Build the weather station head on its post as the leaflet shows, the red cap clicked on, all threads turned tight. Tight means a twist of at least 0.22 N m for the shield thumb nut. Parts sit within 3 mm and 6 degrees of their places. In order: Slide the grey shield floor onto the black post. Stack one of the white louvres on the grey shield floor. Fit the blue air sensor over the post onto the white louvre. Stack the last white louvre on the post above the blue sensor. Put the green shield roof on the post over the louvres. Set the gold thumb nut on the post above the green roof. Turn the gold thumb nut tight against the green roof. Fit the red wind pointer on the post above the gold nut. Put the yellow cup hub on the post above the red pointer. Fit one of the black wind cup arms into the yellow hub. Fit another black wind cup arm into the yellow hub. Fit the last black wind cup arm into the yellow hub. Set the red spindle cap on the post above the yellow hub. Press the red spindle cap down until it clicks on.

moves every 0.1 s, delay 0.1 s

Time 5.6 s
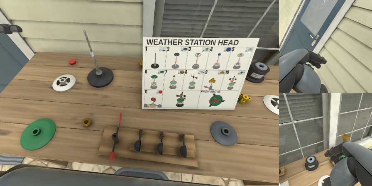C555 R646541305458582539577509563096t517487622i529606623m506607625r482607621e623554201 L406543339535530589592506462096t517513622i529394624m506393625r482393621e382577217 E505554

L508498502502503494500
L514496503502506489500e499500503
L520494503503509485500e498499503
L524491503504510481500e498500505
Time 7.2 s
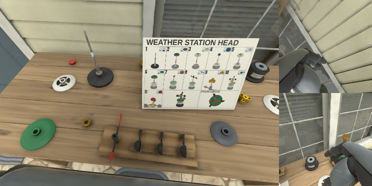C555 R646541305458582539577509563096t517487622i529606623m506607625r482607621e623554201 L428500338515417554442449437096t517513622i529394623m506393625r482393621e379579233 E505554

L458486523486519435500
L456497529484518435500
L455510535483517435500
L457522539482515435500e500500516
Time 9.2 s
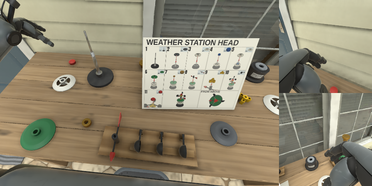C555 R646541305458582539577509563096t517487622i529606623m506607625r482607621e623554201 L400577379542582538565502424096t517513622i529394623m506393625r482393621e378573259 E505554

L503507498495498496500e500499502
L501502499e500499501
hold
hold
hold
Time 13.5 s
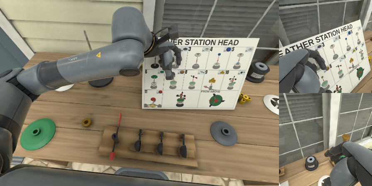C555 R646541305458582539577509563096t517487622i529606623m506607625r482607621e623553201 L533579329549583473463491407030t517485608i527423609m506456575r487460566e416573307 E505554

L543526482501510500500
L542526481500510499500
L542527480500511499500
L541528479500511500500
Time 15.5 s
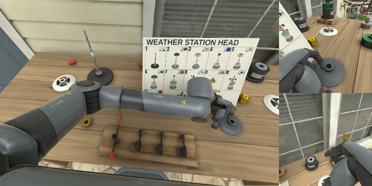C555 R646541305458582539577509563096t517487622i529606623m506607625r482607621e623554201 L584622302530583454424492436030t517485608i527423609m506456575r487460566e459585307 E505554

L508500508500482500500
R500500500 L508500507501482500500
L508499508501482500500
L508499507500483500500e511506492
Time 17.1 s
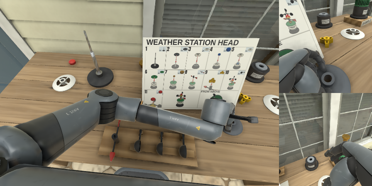C555 R646541305458582539577509563096t517487622i529606623m506607625r482607621e623554201 L596629305547583470457492410024t517482607i526426609m506456575r487460567e472588301 E505554

hold
Li500499501
Lt500498501i500502501
Lt500496501i500504501
Li500505500
Lt499496500i499505500
Lt499497500i499505500
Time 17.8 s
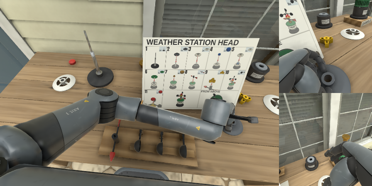C555 R646541305458582539577509563096t517487622i529606623m506607625r482607621e623554201 L597629305547583470457492410021t518480608i526429609m506456575r487460567e472588302 E505554

Li499505500
Lt499498500i499505500
Lt499497500i500499500
Lt499496500
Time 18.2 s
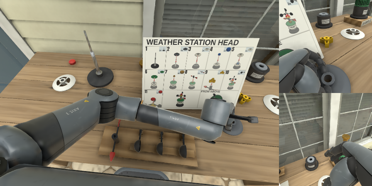C555 R646541305458582539577509563096t517487622i529606623m506607625r482607621e623554201 L596629306547583470457492410015t518477607i526434609m506456575r487460567e472587302 E505554

hold
Lt499496501
Lt499501500i500501499
Lt500498499i500505498m500500499r500500499
Lt500495498i499508497m500500497r500500497
Lt500492498i499509497
Lm500500497r500500497
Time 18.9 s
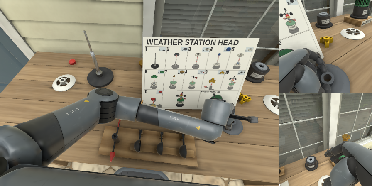C555 R646541305458582539577509563096t517487622i529606623m506607625r482607621e623554201 L596629306547583470457492410012t518473606i526434608m506456574r487460566e472587302 E505554

Lt500492498i499508497m500500497r500500497
Lm500500497r500500497
Lt500492498m500500497r500500497
Lm500500497r500500497
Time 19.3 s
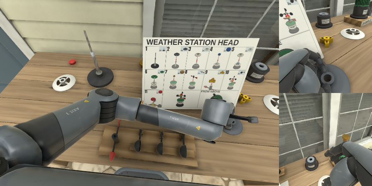C555 R646541305458582539577509563096t517487622i529606623m506607625r482607621e623554201 L596629306547583470457492410011t518473606i526434609m506456570r487460562e472587302 E505554

L499498500
L499494500i499509496m500500497r500499498e500492506
L500490501t501494498i500508497m500500497r500499498e501486509
L500486501t501497499i499505498e500486509
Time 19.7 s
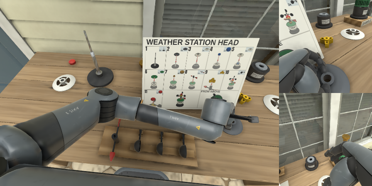C555 R646541305458582539577509563096t517487622i529606623m506607625r482607621e623554201 L596628305547583470457492410011t517472607i526434609m506456567r487460559e472586303 E505554

L496478501500499500500i500504499m500499498r500499499e498488508
L491471503r500498499e493489509
L482467507500498500500r500499500e484489512
L473467511
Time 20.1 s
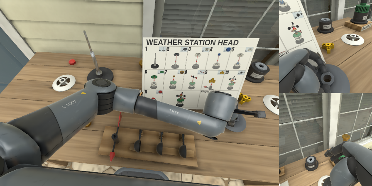C555 R646541305458582539577509564096t517487622i529606623m506607625r482607621e622554201 L594619306547583471458492409012t517473607i526434609m506455564r487458557e470581306 E505554

L465468516500499500500
L459469518t502496499i500505498
L456471518499499500500t502495499i500506497e460496508
L456472518t502494498i500507496r500500499
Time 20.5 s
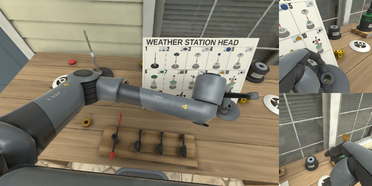C555 R646541305458582539577509564096t517487622i529606623m506607625r482607621e623554201 L580605313548583472460492409012t517473607i526434609m506455564r486458557e457577312 E505554

L456472518t501493498i499508497
L455472518500499501500t501491497i499509496
L454473518
L454473518500499500500
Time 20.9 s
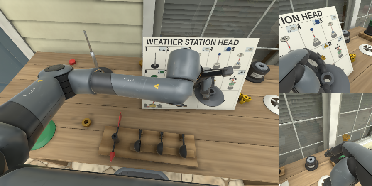C555 R646541305458582539577509564096t517487622i529606623m506607625r482607621e623553201 L564594319548583472461492408012t517473607i526434609m506455564r486458556e439574314 E505554

L454473517499498500500e459483495
L454473516499498501500e458484492
L453473516500498501500e460484489
L453474516500497500500
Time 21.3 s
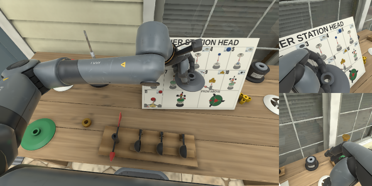C555 R646541305458582539577509564096t517487622i529606623m506607625r482607621e623554201 L541582328549583474464492407012t517473607i526434609m506455564r486458556e421568311 E505554

L453475516500497500500
L452476516500496500500
L451477516499495500500
L451477516499495501500
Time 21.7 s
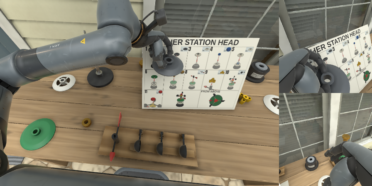C555 R646541305458582539577509564096t517487622i529606623m506607625r482607621e623553201 L521571335550583477469492405012t517473607i526434609m506455564r486458556e405562304 E505554

L451478516500495501500
L451480517500495500500
L451482518500494500500
L451483519500494500500t502492498i499508497
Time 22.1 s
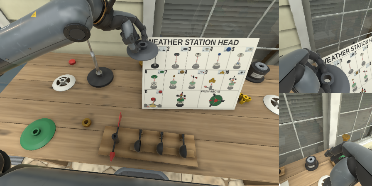C555 R646541305458582539577509564096t517487622i529606623m506607625r482607621e623554201 L502562341551583480476492403012t517473607i526434609m506455564r486458556e391556293 E505554

L451484520500493500500t502495499i499505498r500499500e481485473
L452485521500493501500t502496499i500504498e484483476
L452486523500493501500r500500501e489487481
L453488524500493500500e492492484
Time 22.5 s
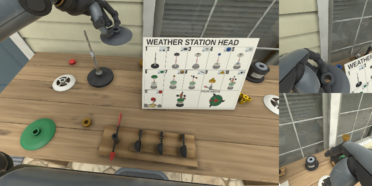C555 R646541305458582539577509564096t517487622i529606623m506607625r482607621e623554201 L481555350553583485485492401012t517473607i526434609m506455564r486457556e383549281 E505554

L453490526500493500500i499505498e494492487
L455493527500492500500
L460496526500492500500m500500501
L467502523500493501500
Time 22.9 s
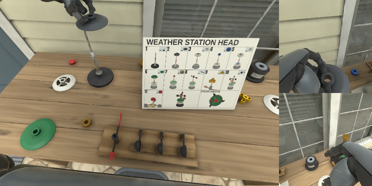C555 R646541305458582539577509564096t517487622i529606623m506607625r482607621e623554201 L458550362555583492497492400012t518473607i526434609m506455564r486457557e380546275 E505554

L476510517500494501500
L484518511500495500500
L492521506500497500500
L497520502
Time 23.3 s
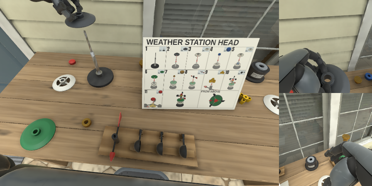C555 R646541305458582539577509563096t517487622i529606623m506607625r482607621e623554201 L447554370555583496506491401012t518473607i526434609m506455564r486457557e379547274 E505554

L500513500
hold
hold
hold
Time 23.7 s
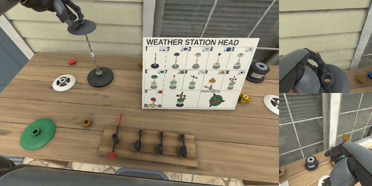C555 R646541305458582539577509563096t517487622i529606623m506607625r482607621e623554201 L446560371555583497507491401012t518473607i526434609m506455564r486457557e379548272 E505554

L501503501500499500500
L502507503499499499500
L501511502
L500514501500500499500
L500521500
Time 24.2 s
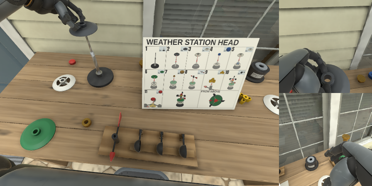C555 R646541305458582539577509563096t517487622i529606623m506607625r482607621e623554201 L447562372556583496508490401012t518473607i526434609m506455564r486457557e379550273 E505554

L500527500
L500533500
L500534500
L500531499
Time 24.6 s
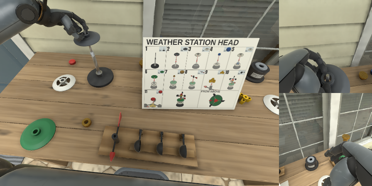C555 R646541305458582539577509563096t517487622i529606623m506607625r482607621e623554201 L447574372556583497508491401012t518473607i526434609m506455564r486457557e378553271 E505554

L500526499
L500517500
L500510500
L500506500
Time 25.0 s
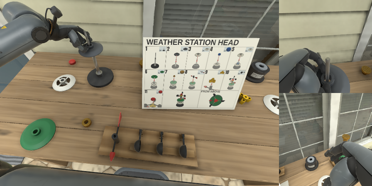C555 R646541305458582539577509563096t517487622i529606623m506607625r482607621e623554201 L447585372556583497508491401012t518473607i526434609m506455564r486457557e378557269 E505554

L500505500
L500505500
L500505500
hold
